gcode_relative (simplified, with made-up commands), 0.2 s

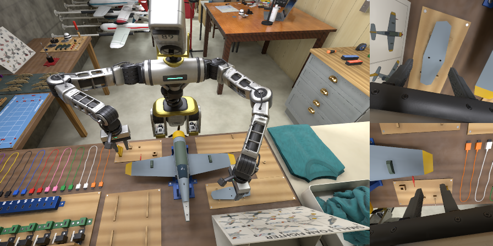R 360 -270 177, 0 0 -100, 18 -98 0, 36. L 562 217 79, -1 0 -100, -100 -4 1, 74. Base. Camera 870 -34 851, -69 7 -72, 11 99 0

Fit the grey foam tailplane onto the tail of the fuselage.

T2 G91 G1 X1.5 Y4.4 Z-19.8 A-0.1 B0.2 C-1.2 S74.2
